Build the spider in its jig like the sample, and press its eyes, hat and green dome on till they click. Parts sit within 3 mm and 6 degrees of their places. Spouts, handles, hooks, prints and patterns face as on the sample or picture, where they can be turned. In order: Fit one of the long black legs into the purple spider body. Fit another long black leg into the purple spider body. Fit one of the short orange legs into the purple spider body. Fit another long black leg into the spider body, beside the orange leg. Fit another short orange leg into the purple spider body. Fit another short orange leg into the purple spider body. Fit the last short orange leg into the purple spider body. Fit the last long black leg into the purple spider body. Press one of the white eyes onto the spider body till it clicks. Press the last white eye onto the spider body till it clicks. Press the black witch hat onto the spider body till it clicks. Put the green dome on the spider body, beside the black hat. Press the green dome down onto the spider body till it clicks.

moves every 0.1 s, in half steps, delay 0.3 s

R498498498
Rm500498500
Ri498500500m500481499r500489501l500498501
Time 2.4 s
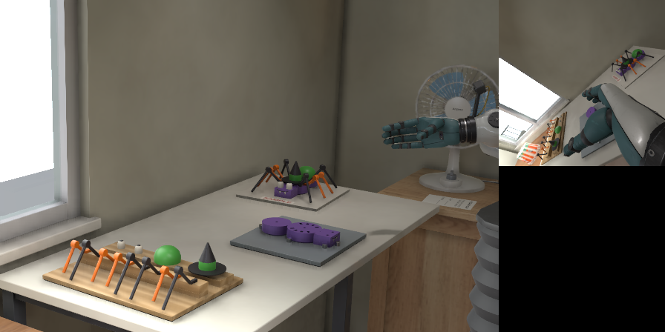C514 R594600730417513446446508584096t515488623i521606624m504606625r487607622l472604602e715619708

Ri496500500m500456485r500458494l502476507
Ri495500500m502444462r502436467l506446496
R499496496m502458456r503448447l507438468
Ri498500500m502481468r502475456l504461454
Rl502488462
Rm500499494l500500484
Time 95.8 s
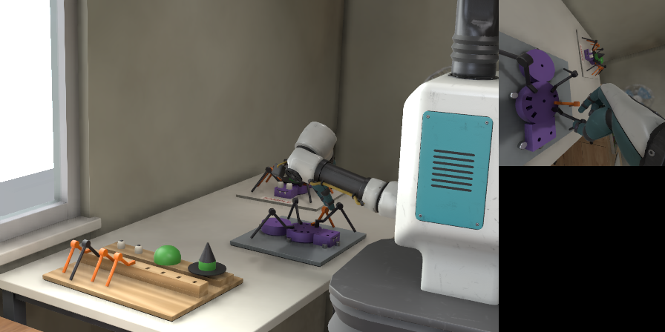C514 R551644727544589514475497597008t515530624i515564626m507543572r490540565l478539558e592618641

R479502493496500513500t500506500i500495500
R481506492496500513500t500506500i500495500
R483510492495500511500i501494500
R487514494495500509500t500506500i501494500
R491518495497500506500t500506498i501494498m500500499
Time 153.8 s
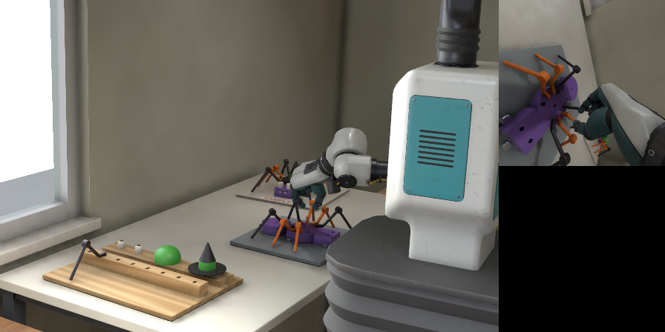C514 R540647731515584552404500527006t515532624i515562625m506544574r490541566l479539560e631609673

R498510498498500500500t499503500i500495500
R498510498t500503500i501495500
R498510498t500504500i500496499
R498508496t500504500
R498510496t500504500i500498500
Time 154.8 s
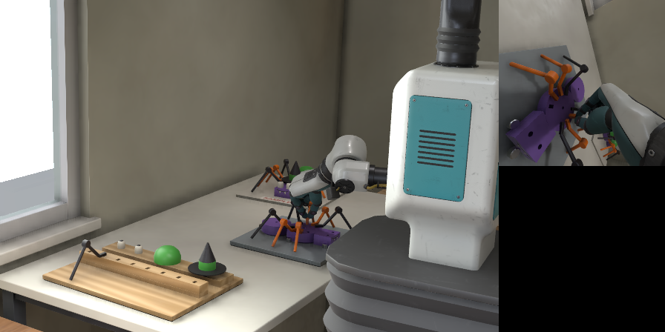C514 R539653731513586549404500527000t515540625i516553626m506544574r490541566l479539560e630612671

Rt501510497i501491497m500500498r500500498l501501498
Rt502511496i502490496m500500498r500500498
Rt502511496i502489496l500500498
Rt502512495i502488495m500500498
Rt502513496i502486495r500500499l500500499
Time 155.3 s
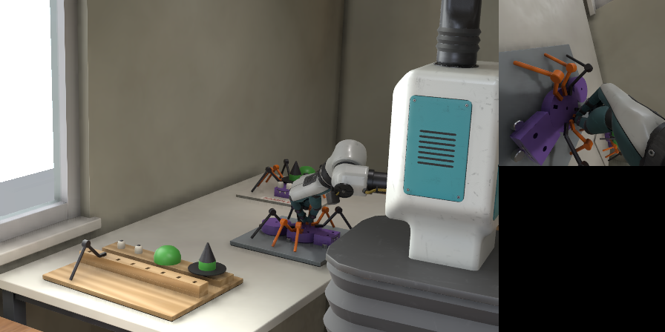C514 R539655731513586549404499526000t514541624i517551625m506544571r490541563l479540557e629614669

Rt503514495i503485494
R502496500t502512496i502488495
R502480500t502503498i500498498m500500502r500500501l500500501
R491460491496502501500t501492500i497508500m500500504r500500502l500500502
R469434480490502503500t501489500i498513500m500500505r500500504
R443428465482504504500t500490501r500500502l500500502
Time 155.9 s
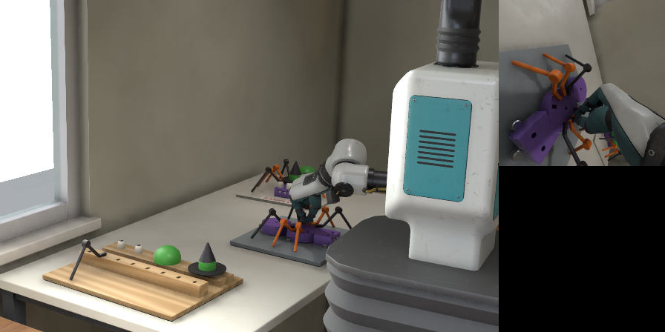C514 R540654731513587548404500527000t515542624i518551626m506544569r490540562l479540556e629614669

R417442448475506507500r500500502
R395462435469508510500
R386478432467508510500
R386488430467506510500l501499501
R390494432467506510500
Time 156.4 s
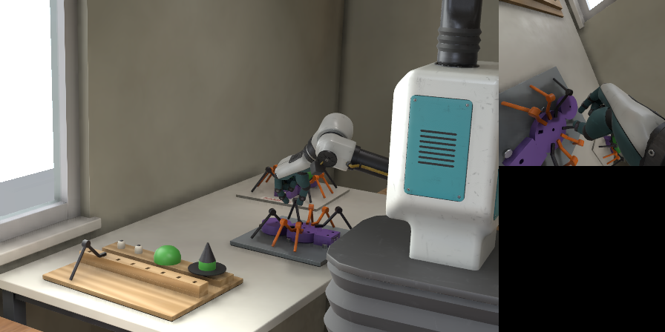C514 R527641723511593535405499530008t515530625i515563625m506544575r490540565l478540559e619617671

R390496430467508512500
R392496431467510512500
R392496429468508514500
R392496431468508514500
R392498431470508514500
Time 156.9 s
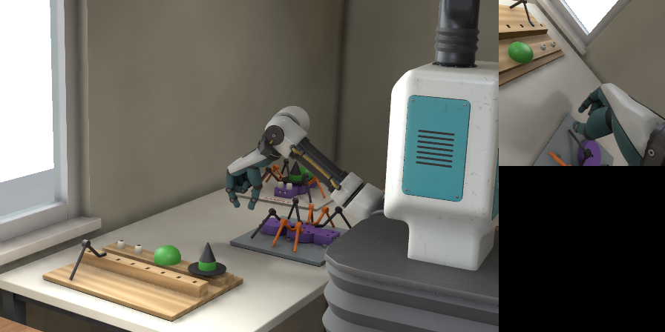C514 R498640704502600506407500537009t515530625i515564625m506544575r490540566l479539560e580630656

R392498429468508516500
R394498429468508516500
R394498431470508516500
R392498431470510516500
R392498429470510518500
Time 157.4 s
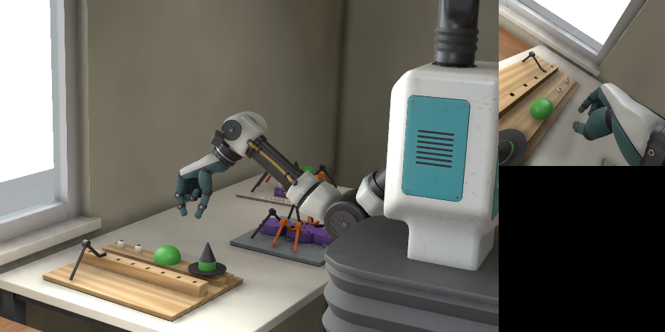C514 R470640686490597477410500543009t515530625i515564625m506544575r490540566l479539560e556626644

R394498429470508518500
R394498429470508520500
R398500433470510520500
R409500439474508517500
R427506451479506513500
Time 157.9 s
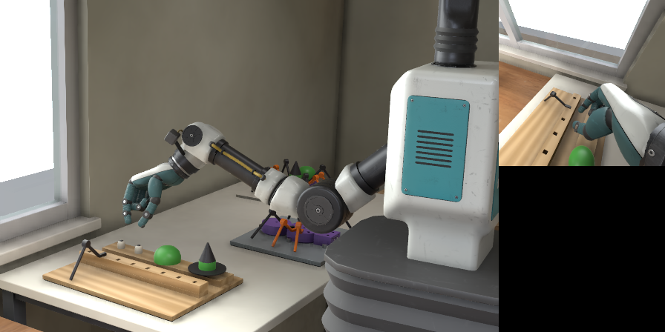C514 R441640667475585453413501549009t515530625i515564625m506544575r490540566l479539560e542618636

R451512468487506510500
R478514485
R493506495499502504500
hold
R502498498
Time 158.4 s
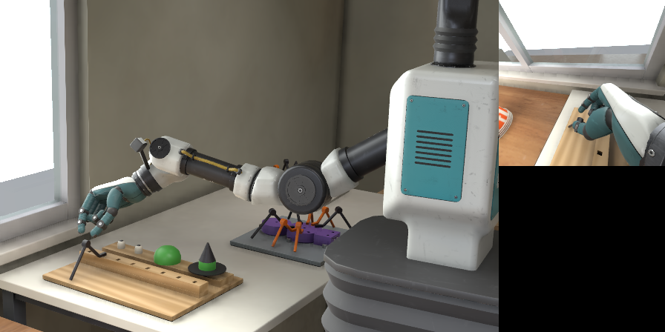C514 R422642655463571441416501554009t515530625i515564625m506544575r490540566l479539560e532608633

hold
hold
hold
R504496498
hold
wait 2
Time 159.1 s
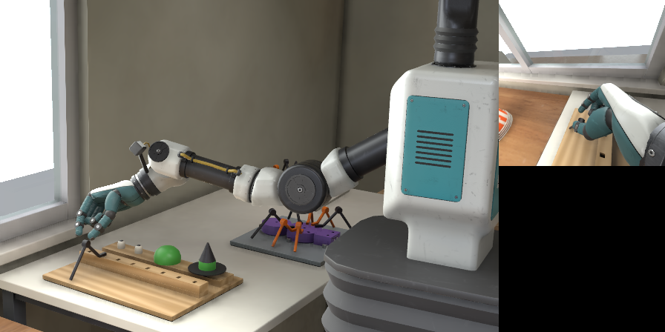C514 R421642655462571441416500554009t515530625i515564625m506544575r490540566l479539560e532608632

R502506498
R502516498
R502522498
R502518498
R502510498
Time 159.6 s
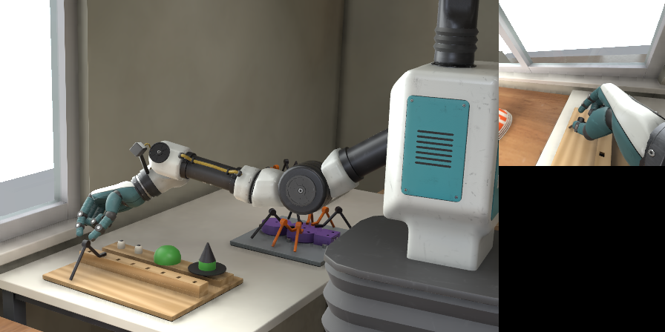C514 R421644655462571441416500554009t515530625i515564625m506544575r490540566l479539560e532608632

hold
hold
hold
Rt500506500i500496500
R499498496
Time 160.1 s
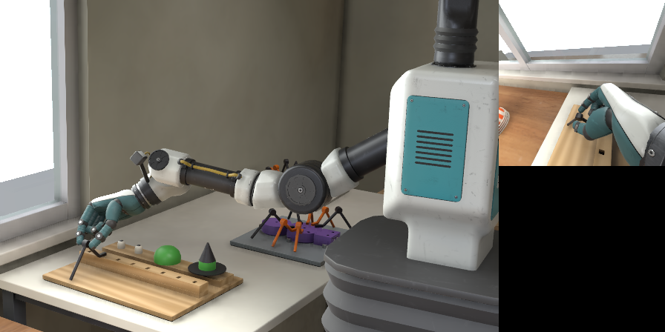C514 R422647655462571441416500554009t515530625i515564625m506544575r490540566l479539560e532608633

Rt500506500i500495500
Rt500506500i500495500
Rt500502500i500499500
R502494498t501505498i501495498m500499499r500500499l500500499
R504482498t501509496i502491496m500500497r500500497l500500498
R504466498t501512496i502489496l501500497
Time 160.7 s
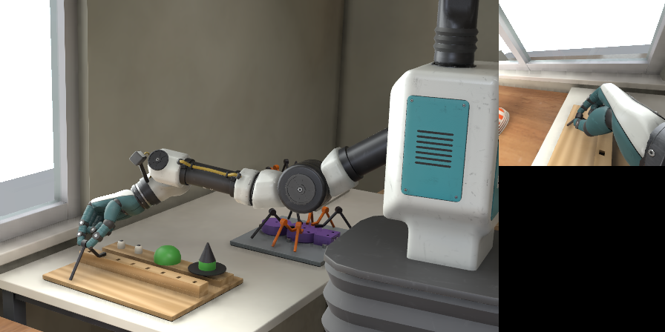C514 R421647655462571441416500554001t515536625i515560626m506544575r490540566l479539560e532608633

R508448499m500500497r500500497
R519436504500496500500m500500497r500500497l501500497
R551434518500490500500m500500497
R583440534500484500500m500500497r500500497l500500498
R609456546498478500500m500500497r500500497l500500498
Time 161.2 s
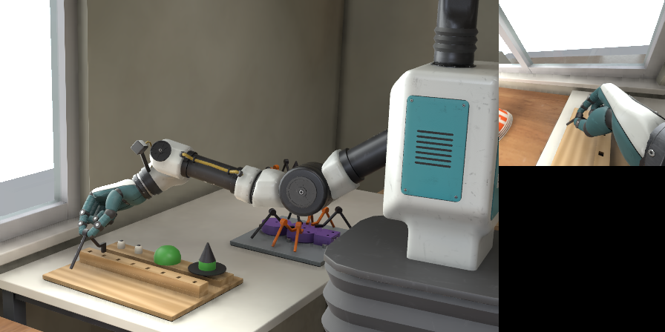C514 R422640655462571441416500554000t515537624i516559625m506544571r490540563l480539557e532609632

R617474549498474500500
R624488550498474500500m500500497r499501497l500501498
R624494550498474500500
R621496549498474500500t502511496m500500497
R621496549500474500500m500500497r500501499l500501499
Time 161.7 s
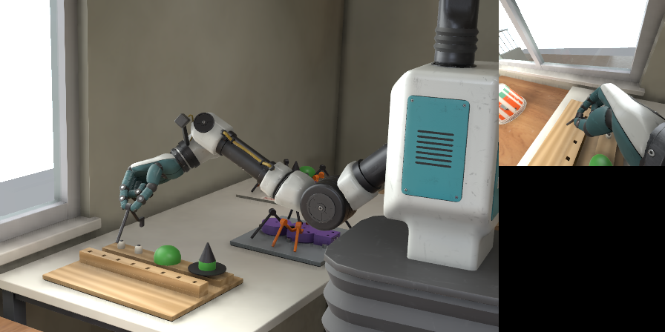C514 R446630665471570435408500540000t515537624i516559625m506544567r491540559l479539553e544618641

R623498549500474500500
R626498550498474500500
R626496550498474500500m500501499r500501499l500501499
R624496550498474500500
R622496551498476500500
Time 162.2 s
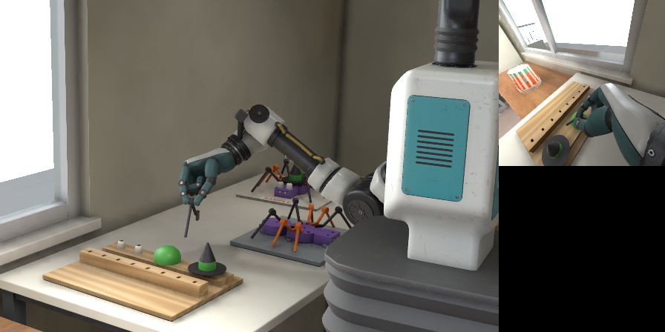C514 R477630677486570430402500520000t515537624i516559625m507544563r490541557l478541552e567622661

R622496551498476500500
R624496550498476500500
R621498549498474500500
R619502547498476498500
R617510545498476498500
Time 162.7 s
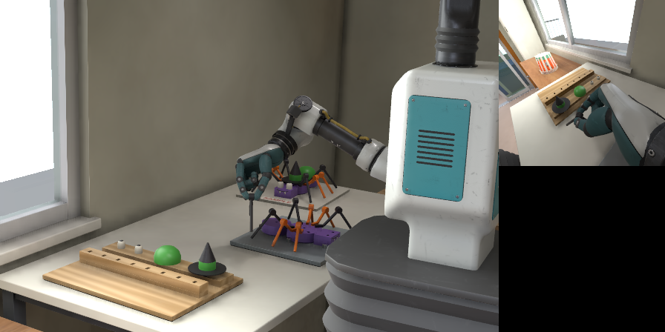C514 R509629690501570428400499498000t515537624i516559625m507545562r490542556l478542551e594613679

R604528541500478500500
R583542532500482500500
R551548518
R523542505500494498500
R506526499
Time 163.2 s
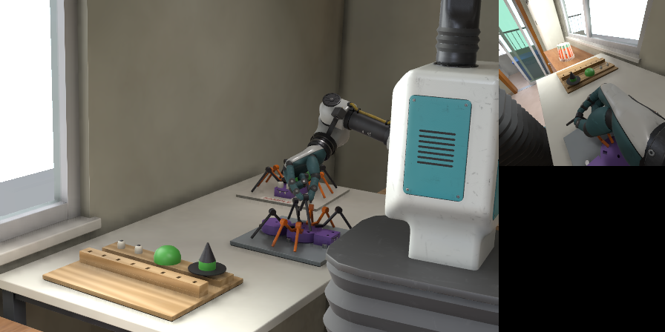C514 R538634703515569429402499478000t515537624i516559625m507545562r490542556l478542551e608601686

hold
hold
hold
R501502496502506502500
R503506496504510503500
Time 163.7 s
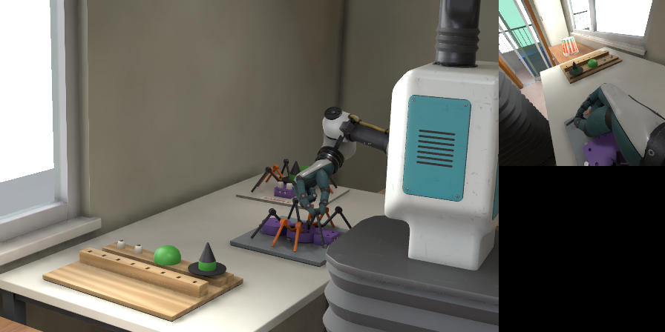C514 R543641704518568429403500474000t515537624i516559625m507545562r490542556l478542551e607603685

R504506498
R502502498
R499502496
R499502496
R499504496
